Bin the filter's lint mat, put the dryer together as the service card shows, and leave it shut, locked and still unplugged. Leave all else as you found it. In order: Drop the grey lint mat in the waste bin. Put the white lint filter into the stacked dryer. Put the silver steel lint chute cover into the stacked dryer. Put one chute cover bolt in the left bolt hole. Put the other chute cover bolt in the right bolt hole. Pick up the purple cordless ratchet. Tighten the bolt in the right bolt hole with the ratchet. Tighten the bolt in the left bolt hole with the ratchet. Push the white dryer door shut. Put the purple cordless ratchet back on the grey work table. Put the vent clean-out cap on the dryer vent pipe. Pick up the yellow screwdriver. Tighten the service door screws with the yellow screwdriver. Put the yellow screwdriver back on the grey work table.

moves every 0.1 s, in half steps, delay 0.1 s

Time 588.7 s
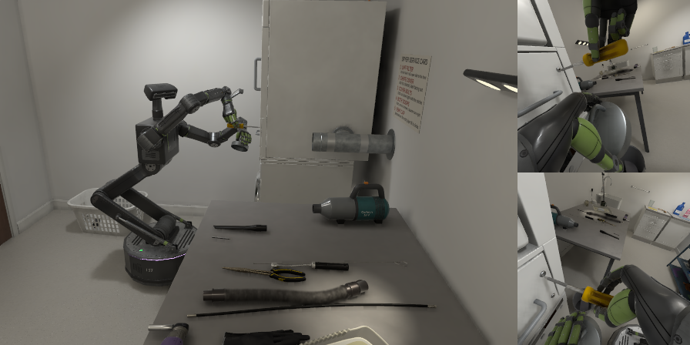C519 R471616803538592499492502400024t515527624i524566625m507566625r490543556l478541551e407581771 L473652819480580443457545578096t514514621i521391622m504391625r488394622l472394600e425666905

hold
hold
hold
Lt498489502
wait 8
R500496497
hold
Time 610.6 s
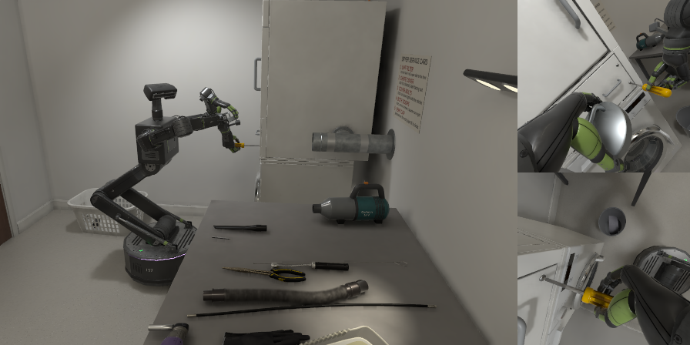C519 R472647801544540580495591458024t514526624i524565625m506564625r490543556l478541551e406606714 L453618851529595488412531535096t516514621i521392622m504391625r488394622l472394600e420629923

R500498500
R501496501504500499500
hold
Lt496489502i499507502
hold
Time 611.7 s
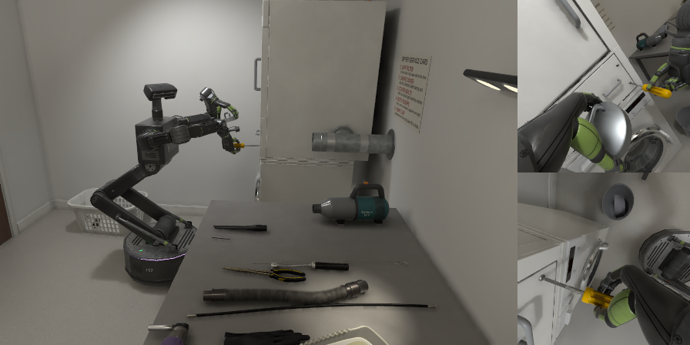C519 R472647801545520587497598479024t514526625i524565625m506565625r490543556l478541551e403615708 L453618851529595488412531535096t516514621i521392622m504391625r488394622l472394600e420629923

R500504503535500497500
R500502503535500497500e487548477
R498502504537500499500
R498504504537500499500
R498504504537498499500
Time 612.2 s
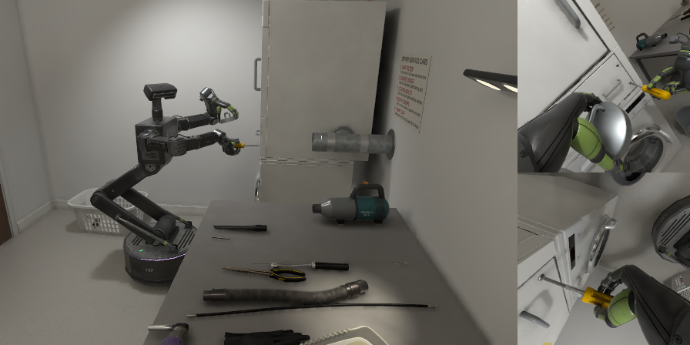C519 R473648802545490589499599511024t514527624i523565625m505565625r490543556l478541551e400628702 L453618851529595488412531535096t516514621i521392622m504391625r488394622l472394600e420629923

R498504504537498499500
R497504506535500497500
R495502507535500497500
R495502507535498497500m500485493 Lt496489502i500507502r501505501
R498502507531498498500
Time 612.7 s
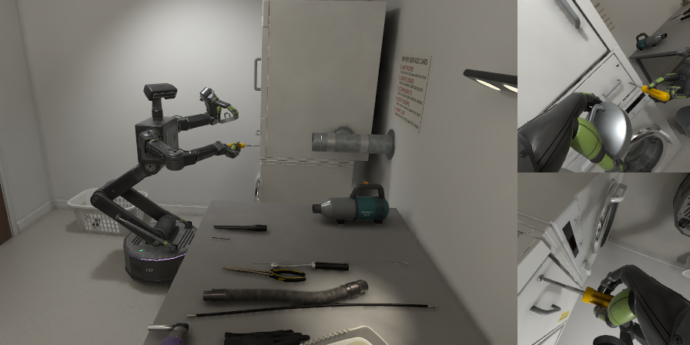C519 R473648803545461580502590543023t514527624i523566625m505566626r490543556l478541551e397648701 L453618851529595489412531535096t516514621i521392622m504391625r488394622l472394600e420629923

R497500506527498500500
R498498504517498501500
hold
hold
hold
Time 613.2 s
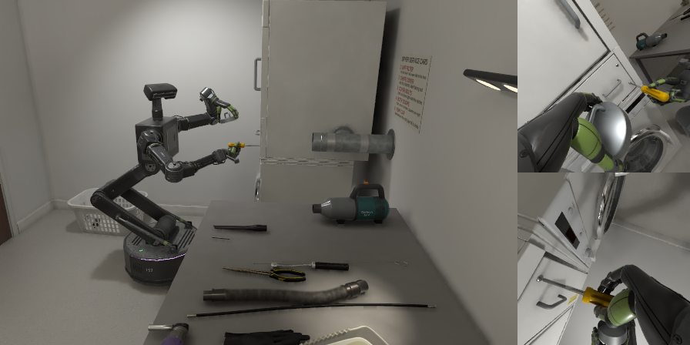C519 R473648803544448573503583556023t514527624i523565625m506566626r490543556l478541551e396657703 L453618851529595489412531535096t515514621i521392622m505391625r488394622l472394600e420629923

hold
R497496500490500501500
R497496497479500501500
R499494496472498502500
R500494497472498505500e513426493
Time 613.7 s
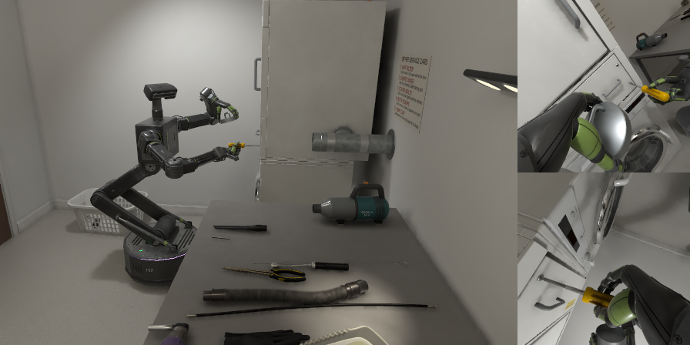C519 R473648803544459579503589545023t514527624i523566625m506566626r490543556l478541551e397648701 L453618851529595489412531535096t515514621i521392622m505391625r488394622l472394600e420629923

R503496497480500502500
R506498497490500501500 Lt498489502
R506498497
Rt509530488i498483494m500483492
hold
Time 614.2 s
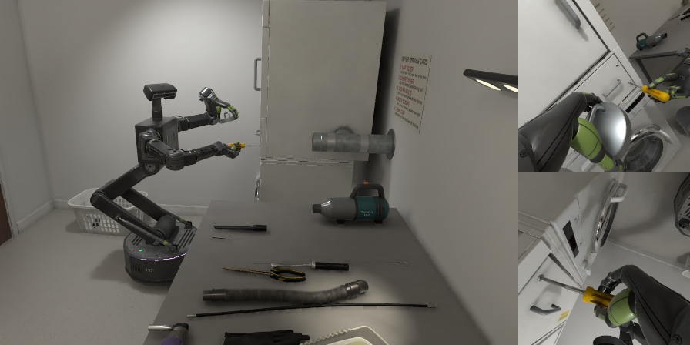C519 R473648803545466583502593537023t515528624i523566625m507566626r490543556l478541551e398641701 L453618851529595489412531535096t515514621i521392622m504391625r488394622l472394600e420629923

Lm499510502
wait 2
R506498500507500502500
R507500502516500499500
R506500503520500498500
R506500503521500499500
R506500503521500499500
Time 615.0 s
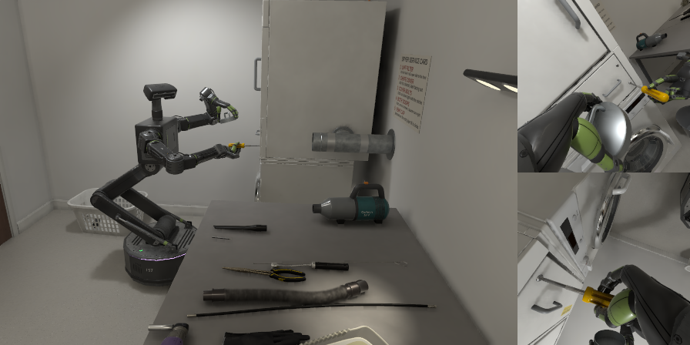C519 R473648803544457579502588547023t514528624i523566625m507566626r490543556l478541551e397650702 L453618851529595489412531535096t515514621i521392622m504391625r488394622l472394600e420629923

R506500500521500499500
R506498500521500499500
R506498500520502498500
R506498500513502499500
hold
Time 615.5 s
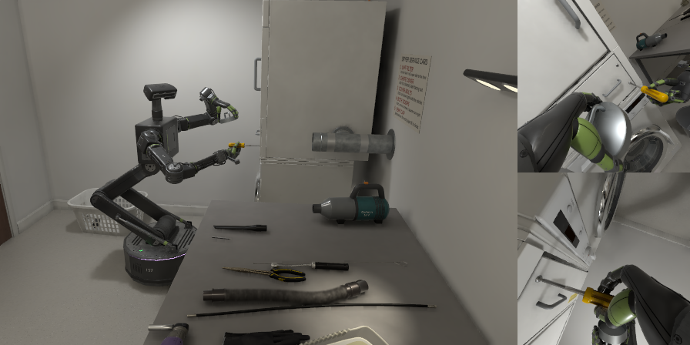C519 R473648803544445571503580561023t513527624i523565624m507565625r490543556l478541551e396662704 L453618851529595489412531535096t515514621i521392622m504391625r488394622l472394600e420629923

Rt511532488i498485496
R506496497503500500500
hold
Lt499489502i498507502m500510501
hold
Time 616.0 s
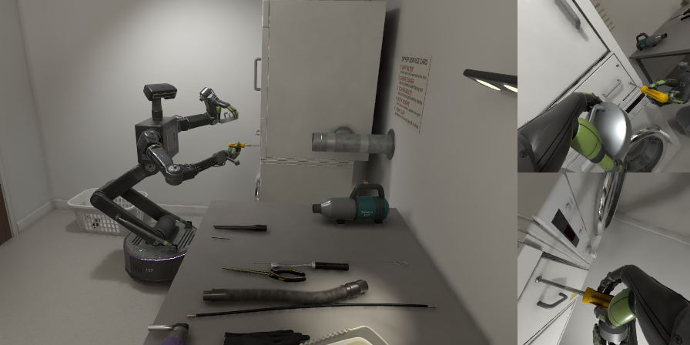C519 R473648803544444571503579561024t513527624i524565625m507565625r490543556l478541551e396662705 L453618851529595489412531535096t515514621i521392622m504391625r488394622l472394600e420629923

hold
R504494496492500500500t512532487
R505494493480500502500
R506492492472500502500
R506492492467502503500
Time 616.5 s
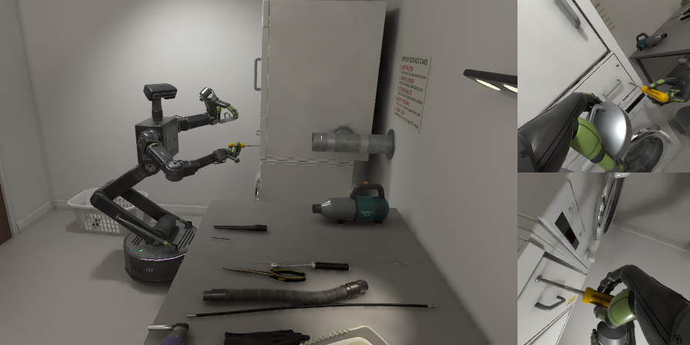C519 R473648803544454578502587550023t514527624i524565625m507566625r490543556l478541551e397652702 L453618851529595489412531535096t516514621i520392622m504392625r488394622l472394600e420629923

R506492492466502504500e513406491
R507492490465500503500 Le499498501
R509492492465500503500t511530489i497483494 Lt496489502r502505501
R509492492467502503500
R510496493473502503500
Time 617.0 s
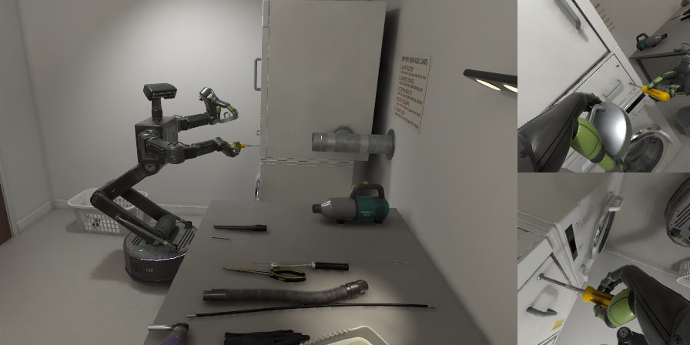C519 R473648802545481587500598521023t516528624i523567626m507566626r490543556l478541551e400630701 L453618851529595489412532535096t516514621i520392622m504392625r488394622l472394600e420629923

R513494496483500502500
R513496496490500501500
R513498496496502501500
hold
Rt509529489m499482491
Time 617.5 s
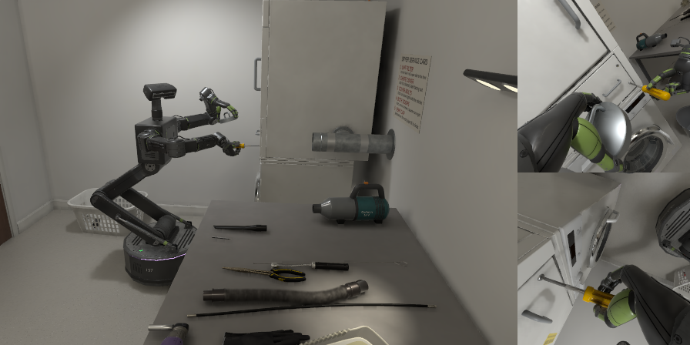C519 R473648802545489589499599513023t516528624i523567625m506566626r490543556l478541551e400626702 L453618851529595489412532535096t515514621i520392622m504392625r488394622l472394600e420629923

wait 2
R511498498511500500500
R511500500521500499500
R511504500526502498500
R510502499530502497500
R510500499531500498500
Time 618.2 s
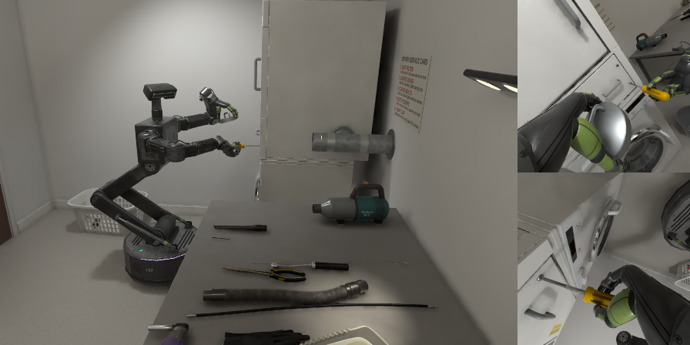C519 R473648803545475586500596527023t516528624i523566625m506566626r490543556l478541551e399636701 L453618851529595488412532535096t515514621i520392622m504392625r488394622l472394600e420629923

R510500502531500498500
R510500502531502498500 Lt496489502i500507502m501510501
R508502500531502498500t509532488i499485495m499484493
R508500500533502497500
R507500502533502497500
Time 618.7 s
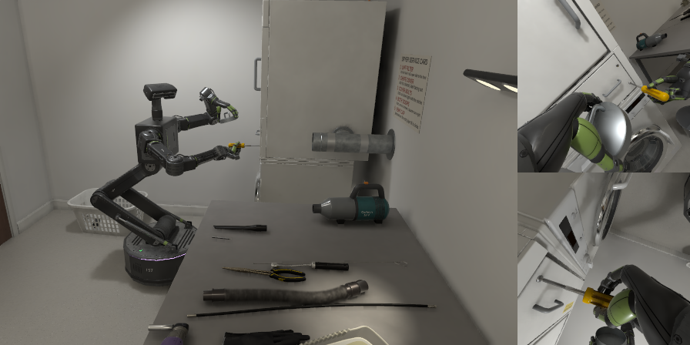C519 R473648803544453577502586552023t514526624i524564624m506564625r490543556l478541551e397655703 L453618851529595488412531535096t515515621i521392622m504392625r488394622l472394600e420629923

R508498500531502498500
R508498500528500498500
R509498497518502499500
R507498496
hold
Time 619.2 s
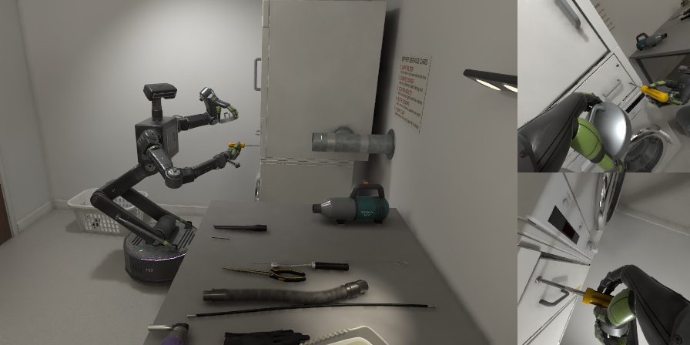C519 R474648803543438565503574568023t514526624i524564624m506564625r490543556l478541551e394668707 L453618851529595488412531535096t514515621i521392622m504392625r488394622l472394600e420629923

hold
hold
R507498499510500499500t511533487i497487496m500486494e495534518
R507498499517500498500
R507500496513502499500 Lt498489502
hold
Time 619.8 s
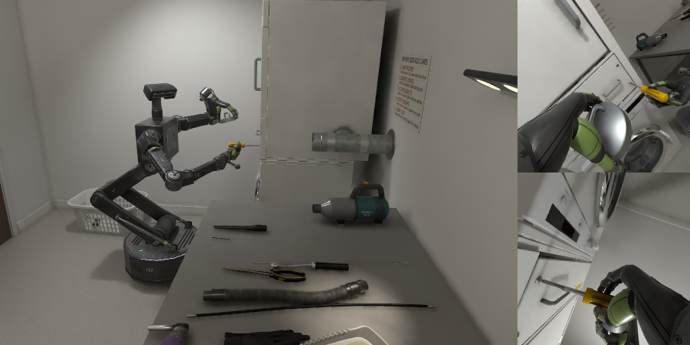C519 R474648804543434562503569572023t514526624i523564624m506564625r490543556l478541551e393674710 L453618851529595489412531535096t515515621i521392622m504392625r488394622l472394600e420629923

R507496496
hold
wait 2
R499498496
R486498497
R472498499503500500500
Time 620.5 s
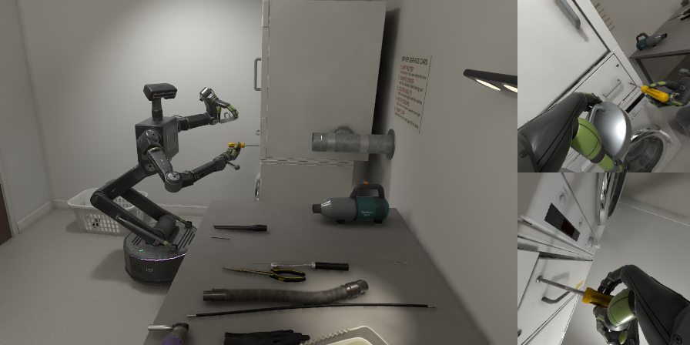C519 R473648803543433560505569573024t516526624i523565625m506565625r490543556l478541551e392674709 L453618851529595489412531535096t515514621i521392622m504392625r488394622l472394600e420629923

R459496503
R451492497497498497500t503531488i498483495 Lt499489502r501506501
R448492491490496493500t498530489i499481495m499488495
R461488482482492487500t496529489i499481494
R478486474475490479500
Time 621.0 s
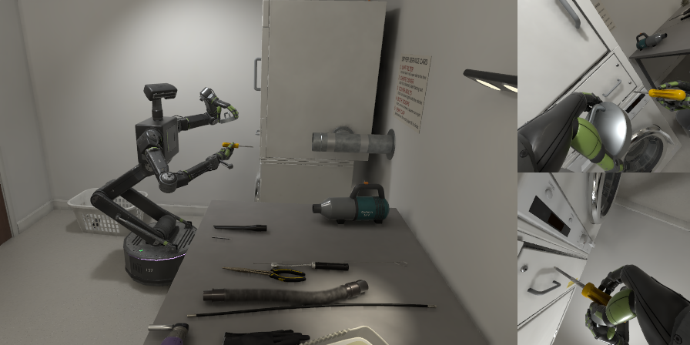C519 R461647802538435566506573568022t524528624i523568626m505563625r490543556l478541551e386670703 L453618851529595488412531535096t516514621i521392622m504392625r488394622l472394600e420629923

R487484471471490478500t496529489
R487484471472490479500
R485482473472490479500t496529489
R485482473471490478500
R488482473471490478500
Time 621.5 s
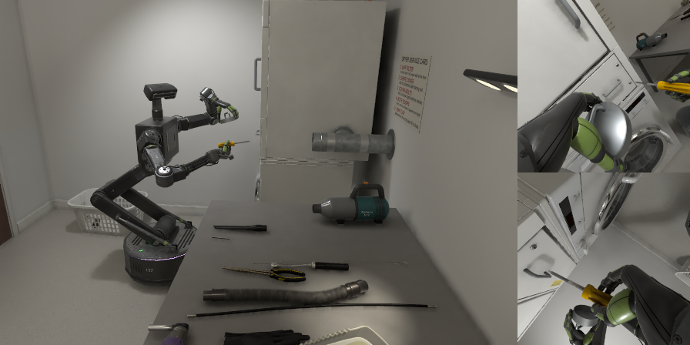C519 R457644795519450584517586547023t519528624i523567625m505564625r490543556l478541551e385660696 L453618851529595489412531535096t516514621i521392622m504392625r488394622l472394600e420629923

R488482473472490479500
R485482473472490479500
R485482473472490479500t499530489i498483495
R485482475471490478500
R485480475471490478500
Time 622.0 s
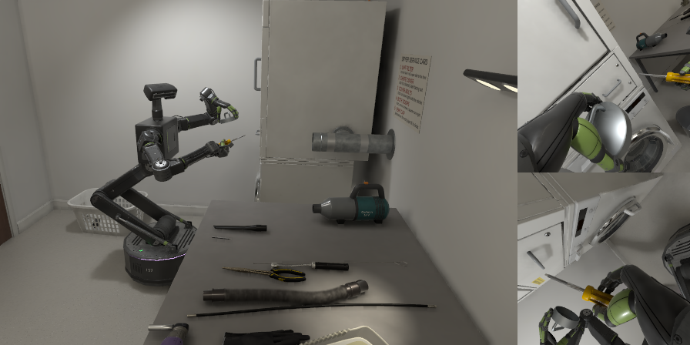C519 R453641788503472596531591526023t516528624i523567625m505565625r490543556l478541551e383651693 L453618851529595489412531535096t516514621i521392622m504392625r488394622l472394600e420629923

R485480475472490479500
R485480475472490479500
R485480475471490478500
R485480475471490478500
R484480477472490479500t501530488
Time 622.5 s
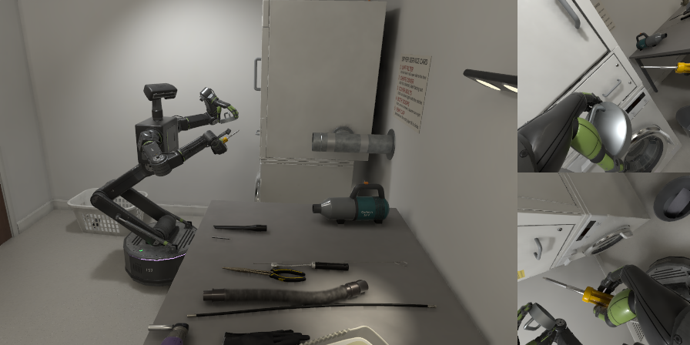C519 R449637781491500600548588505023t515527624i523566625m505565625r490543556l478541551e383643691 L453618851529595489412531535096t516514621i521392622m504392625r488394622l472394600e420629923

R484480477471490481500 Lt496489502
R484480477471490481500
R484482477472490479500
R482482478471490478500
R482480478471490478500
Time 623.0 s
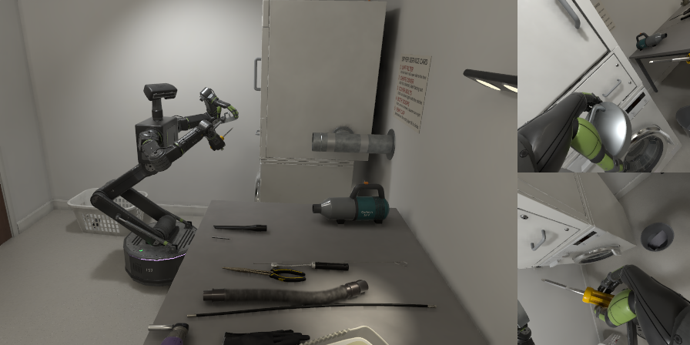C519 R444634775484529595565575488023t514528624i523566625m505565625r490543556l478541551e382637690 L453618851529595489412531535096t515515621i521392622m504392625r488394622l472394600e420629923

R484480477472490479500m501484493
R482480478472490479500
R482480478472488479500
R482480478471488481500
R484482480470490479500
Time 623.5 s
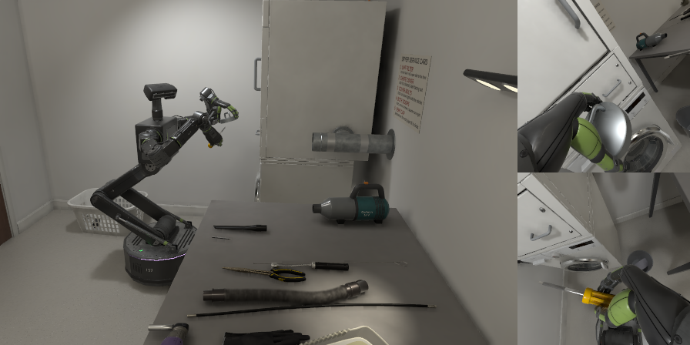C519 R440630768484555582579556477023t513527624i523565625m507565625r490543556l478541551e382632690 L453618851529595489412531535096t515515621i521392622m504392625r488394622l472394600e420629923

R482482481471490478500
R481482479472490479500
R481482479472490479500
R481482479472490479500e485478495
R481480479472490479500e486478497
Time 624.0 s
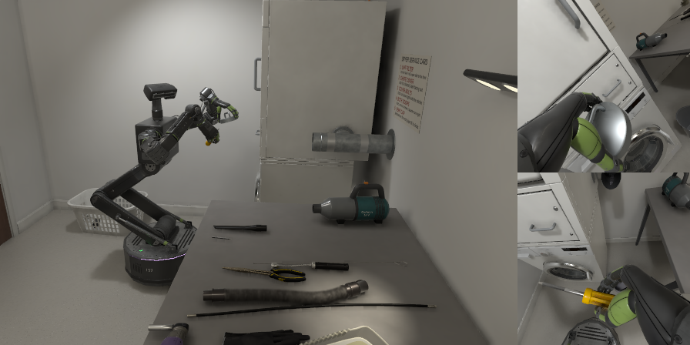C519 R436627761491578563591532473023t513527624i523565625m507565625r490543556l478541551e379627689 L453618851529595489412531535096t515515621i521392622m504392625r488394622l472394600e420629923

R479482481471490481500
R481482482471490478500t504531488i498486495
R482484481471490478500
R481484479472490479500
R479484481472490479500
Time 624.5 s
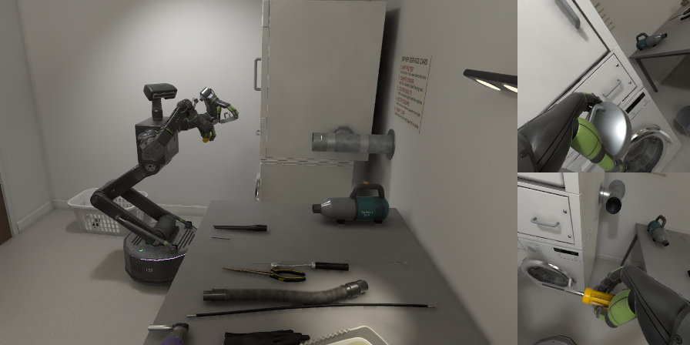C519 R431624755504592539597506477023t514527624i523565625m507565625r490543556l478541551e376623688 L453618851529595489412531535096t515515621i521392622m504392625r488394622l472394600e420629923

R479484481471490481500
R479484481471490481500
R481484479472490479500
R481486479472490479500t505531488m498484493
R479486481472490479500
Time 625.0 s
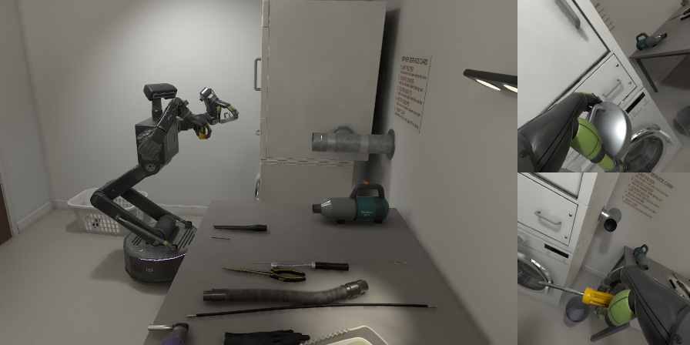C519 R427621748520597515598482487023t514527624i523565625m507565625r490543556l478541551e370622686 L453618851529595489412531535096t515515621i521392622m504392625r488394622l472394600e420629923

R481486482474490481500
R484488485478492485500
R490494493488496492500
hold
R500498500
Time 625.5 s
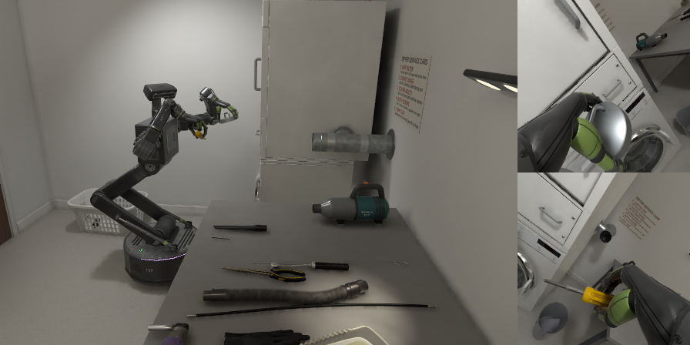C519 R424619744530595501595470496023t515527624i523566625m506565625r490543556l478541551e366623685 L453618851529595489412531535096t515515621i521392622m504392625r488394622l472394600e420629923

R500498500500500500500
R499496501
R499490501e497490500 L499490501e500490500
R499476501e497476500 L499476501e500476500
R499460501e499464499 L500462500e500462500
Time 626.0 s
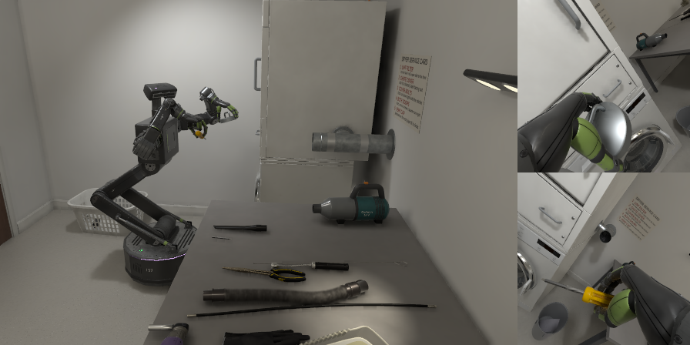C519 R424617744530595501595470496023t515527624i523566625m506565625r490543556l478541551e365620685 L453616851529595489412531535096t515515621i521392622m504392625r488394622l472394600e420626923

R499450501e504456502 L500450500e503454497
R500446500e507454502 L499444501e503450494
R500452500e503456500 L499450501e501454499
R499454501e500458500 L499456501e500458500
R499460501e500464500 L499462501e500464500
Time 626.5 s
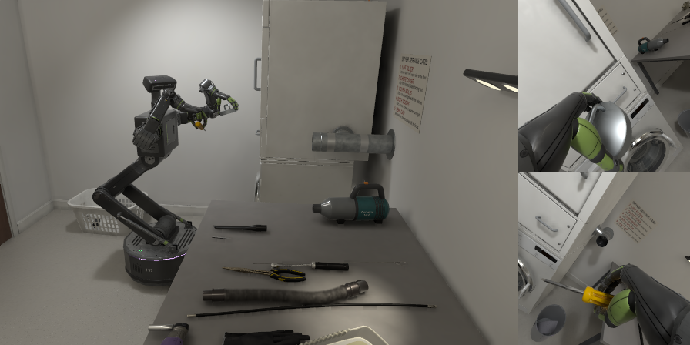C519 R424604744530595501595470496023t515527624i523566625m506565625r490543556l478541551e366608685 L453603850529595489412531535096t515515621i521392622m504392625r488394622l472394600e421614923

R499466501e500468500 L499466501e500468500
R499466501e499468499 L500466500e500468500
R499464501e500466500 L499464501e500466500
R499464501e500468500 L499466501e501466501
R499466501e499468499 L499466501e499468501
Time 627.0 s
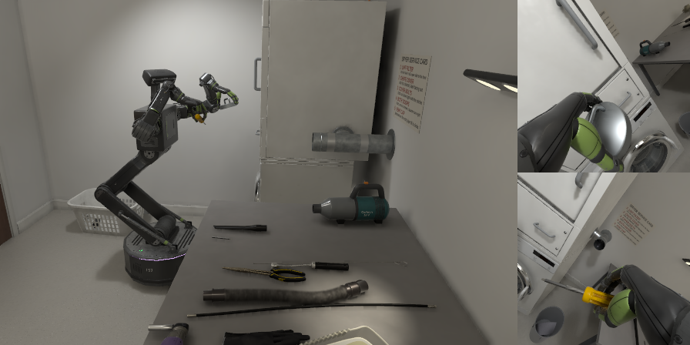C519 R424595744530595501595470496023t515527624i523566625m506565625r490543556l478541551e366599685 L453594851529595489412531535096t515515621i521392622m504392625r488394622l472394600e421605923

R499472501e494472497 L499474501t498489502i498506502r502507502e498472504
Re492482497 Le497484506
hold
hold
Li499507502r502505501
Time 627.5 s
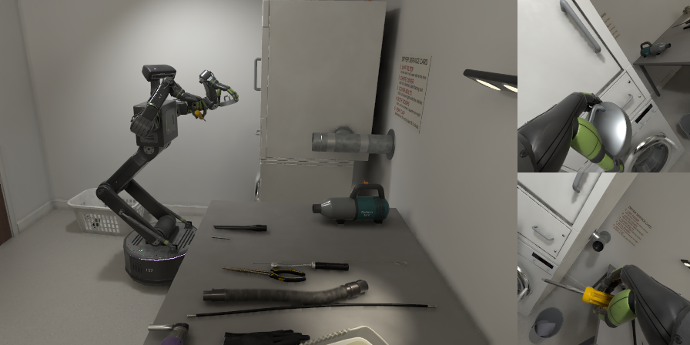C519 R424592744530595501595470496023t515527624i523566625m506565625r490543556l478541551e365595685 L453591851529595489412531535096t516515621i521392622m504392625r488394622l472394600e420601924

hold
B500499500
Rt502531488m500485493 B500493497
L497496500 B500480493
B499467488
R496500484501500499500 B498456485
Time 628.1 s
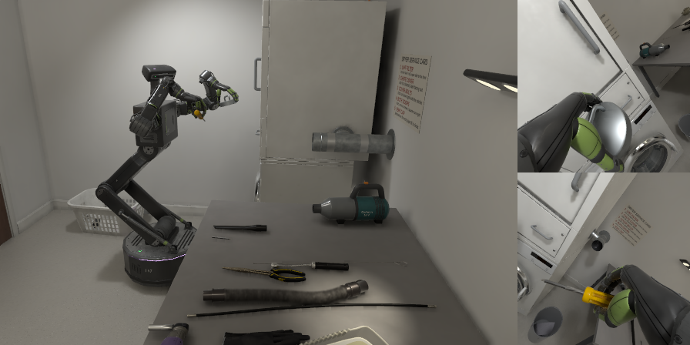C519 R423591740530595499595470495023t515527624i523566625m506565625r490543556l478541551e361595677 L453591846529595487412532536096t516515621i521392622m504392625r488394622l472394600e421601914

B498448482
B499445481
B499447481
B498453483
B498462486
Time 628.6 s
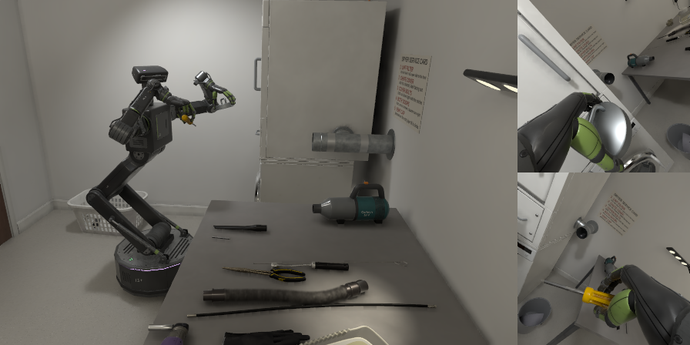C519 R413592704531595498594469489023t515527624i523566625m506565625r490543556l478541551e347595649 L450591808528595487415531542096t516515621i521392622m504392625r488394622l472394600e423601881

B499474491
B500488496
B504494495
B510490488
B518480479
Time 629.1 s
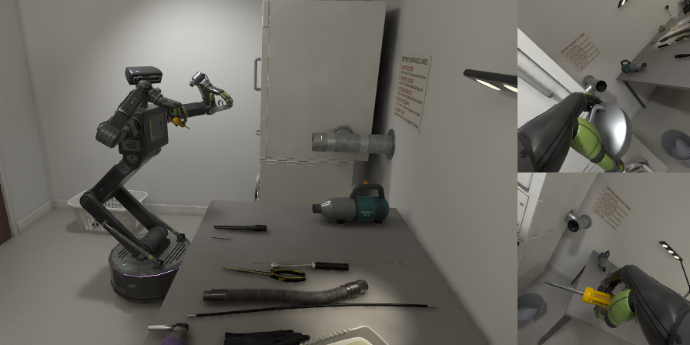C519 R408591694531595497594469486023t515527624i523566625m506565625r490543556l478541551e343595639 L449591796528595485416532545096t516515621i521392622m504392625r488394622l472394600e425601870

B525470470
B532461462
B536455455
B539452452
B540450450
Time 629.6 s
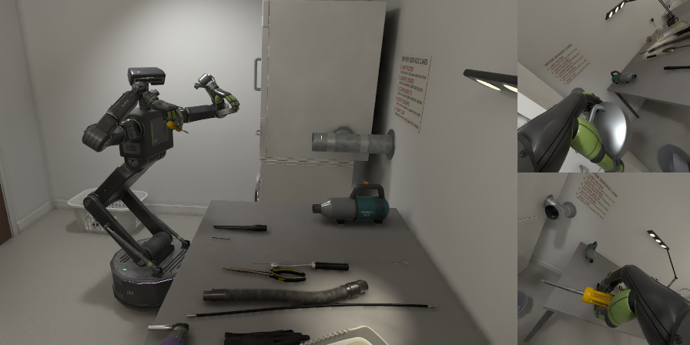C519 R407592661530595493591469473023t514527624i523566625m506565625r490543556l478541551e333595615 L461591756525595482423531556096t516515621i521392622m504392625r488394622l472394600e450601830

B539450451
B537453453
B534457457
B530463463
B524471471
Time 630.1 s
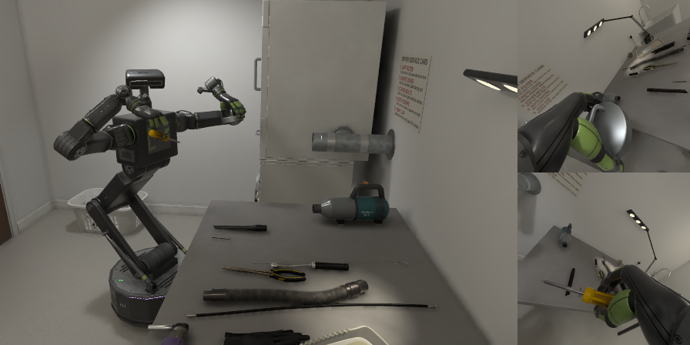C519 R399592620528595488585469457023t514527624i523566625m506565625r490543556l478541551e319595589 L469591705522595478434531569096t516515621i521392622m504392625r488394622l472394600e470601782

Lt496489502i500506502 B517481480
B508491490
hold
hold
hold
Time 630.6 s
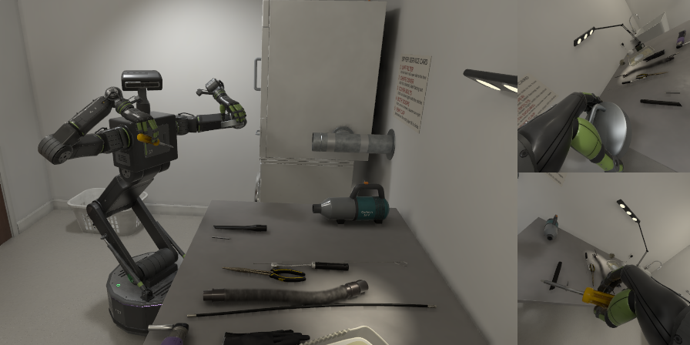C519 R395591610528595486583469453023t514527624i523566625m506565625r490543556l478541551e316595584 L469591691521595477438531572096t515514621i522392622m505392625r488394622l472394600e473601772

Rt504531488
hold
hold
hold
hold
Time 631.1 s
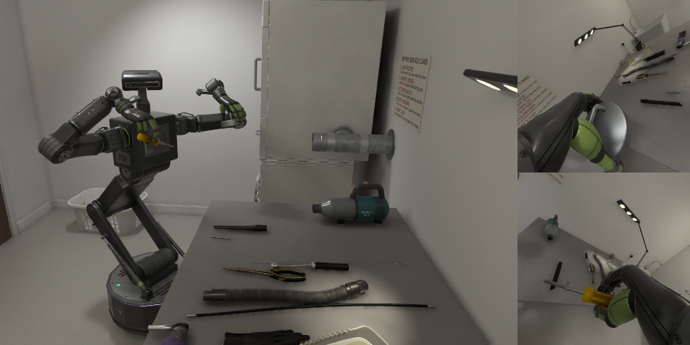C519 R395592610528595487583469453023t515527624i523566625m506565625r490543556l478541551e315595584 L469591691521595477438531572096t515515621i522392622m505392625r488394622l472394600e473601771

L506506516493494493500t498489502m499510502r501506502
L516514526486488488500
L523514533484484485500
L531510534482482484500
L546502529481482482500
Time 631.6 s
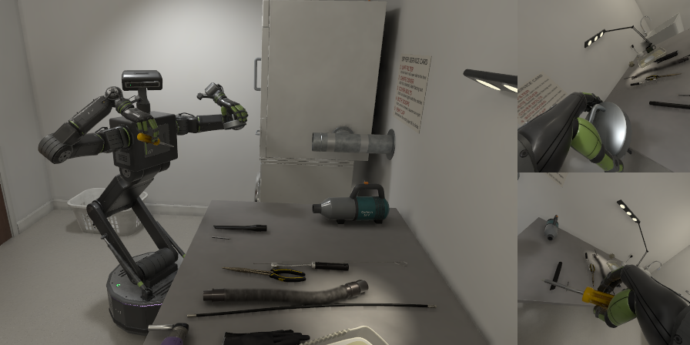C519 R395591610528595487583469453023t515527624i523566625m506565625r490543556l478541551e315595584 L474593696532590470435544562096t515514621i521392622m504391625r488394622l472394600e470607782

L557494523481484482500
L564492522484484482500
L566498524484482482500
L564506525481482482500
L564514528481482482500
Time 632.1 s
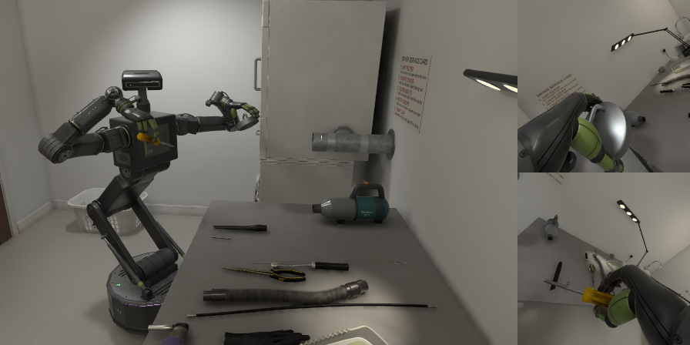C519 R395591610528595487583469453023t515527624i523566625m506565625r490543556l478541551e315595584 L491593702551578463435563542096t515514621i521392622m504391625r488394622l472394600e462612796

L561522531481482482500
L557530532481482482500
L551540532481482482500
L544548533484482482500
L534552534484484482500
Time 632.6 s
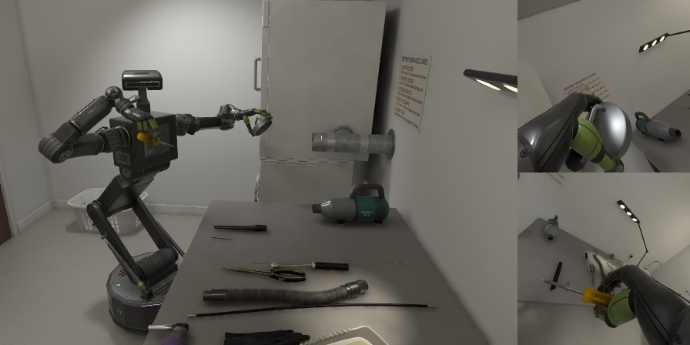C519 R395591610528595486583469453023t515527624i523566625m506565625r490543556l478541551e315595584 L507601710569561460441579519096t515514621i521392622m504391625r488394622l472394600e451613809

L527554535481482482500
L514552536481482482500
L506550536482482484500
L497544538484482482500
L491538538482482481500
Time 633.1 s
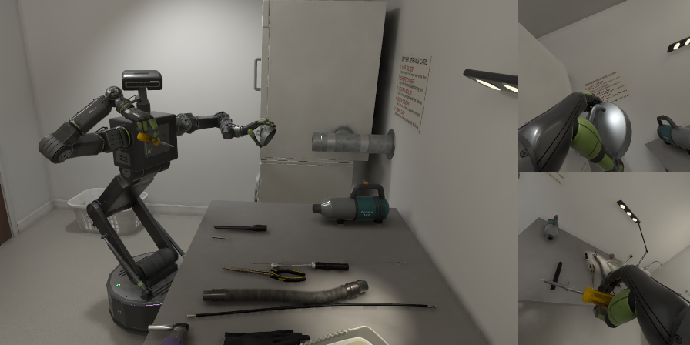C519 R395591610528595486583469453023t515527624i523566625m506565625r490543556l478541551e315595584 L513615720583542464453588497096t515514621i521392622m504391625r488394622l472394600e447613812

L484528536481482482500
L480522537482482484500
L477514537482482484500
L476508539481482482500
L476502539481482482500t499489502i498507502m501510501r501506501
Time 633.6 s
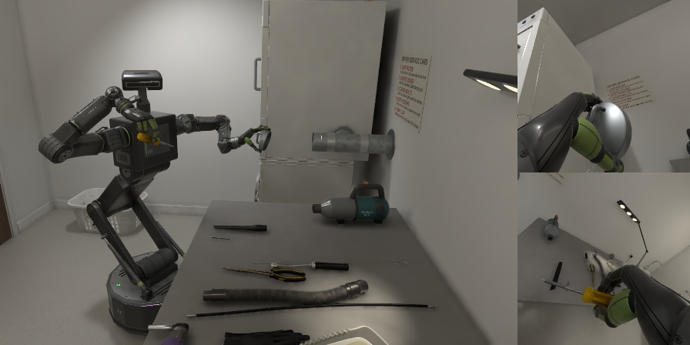C519 R395591610528595486583469453023t515527624i523566625m506565625r490543556l478541551e315595584 L508621731594522473471592475096t515514621i521392622m504392625r488394622l472394600e447618811

L479500539482482484500
L496506537482482484500e506522489
L517514533482482484500
L541516533484482482500
L558516533485484487500
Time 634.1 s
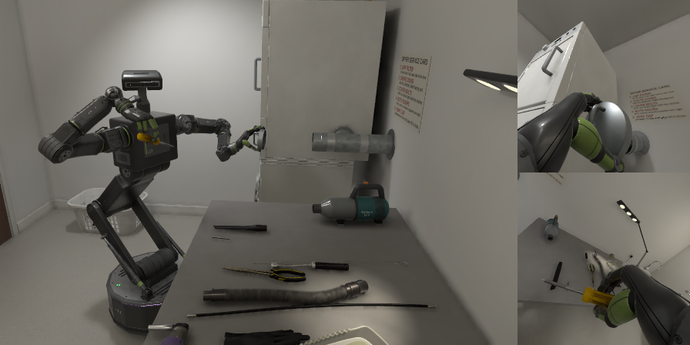C519 R395591610528595486583469453023t515527624i523566625m506565625r490543556l478541551e315595584 L508623741599503486491589456096t516514621i520392622m504392625r487394622l472394600e448625809

L567512528489488491500
L566506521495494494500t496489502i500507502
L563500515497498497500
L562498514
L559498514
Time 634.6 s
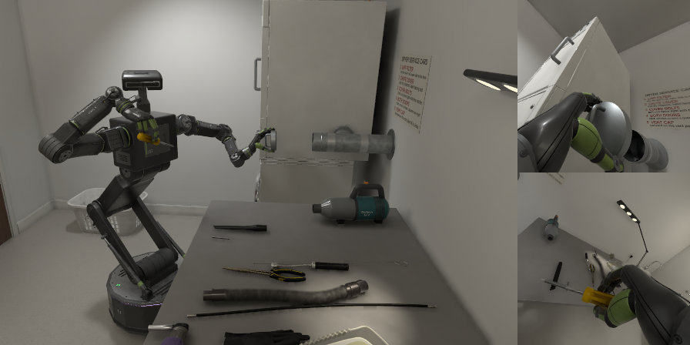C519 R395591610528595486583469453023t515527624i523566625m506565625r490543556l478541551e315595584 L525625748600495493501586450096t515515621i521392622m504392625r487394622l472394600e450630805

L558496512
L559496511
L559498511
L556496511
L551496510
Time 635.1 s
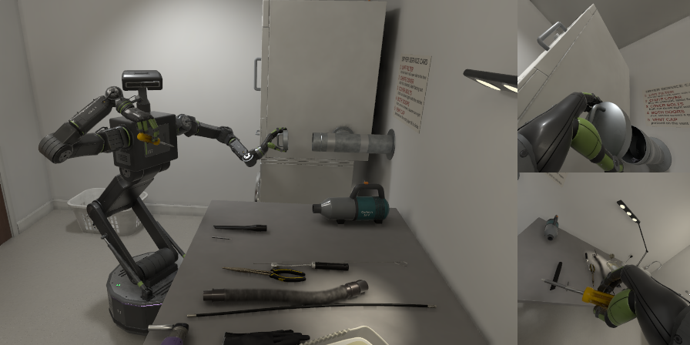C519 R395591610528595486583469453023t515527624i523566625m506565625r490543556l478541551e315595584 L542626751600495493501586450096t515515621i521392622m504392625r487394622l472394600e452633801

L531496507
Rt502531488i499486496m499485494
hold
L497496500
L499496501500498500500
